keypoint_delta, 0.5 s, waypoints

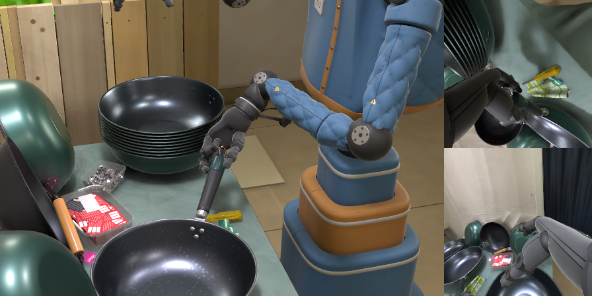R -176 589 1685, 15 64 -75, -94 -15 -31, 96, tips 17 -13 122, 29 106 123, 6 107 125, -18 107 121. L 4 874 1396, -25 34 -91, 66 -62 -42, 41, tips 17 -18 123, 26 -75 124, 6 -75 124, -13 -40 67. Camera 1008, 1 51 86, 100 -1 0

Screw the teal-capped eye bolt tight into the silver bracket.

R499500500500501500500501500 L500500500519561517479440483t500500500i500500500m500500500r500500500
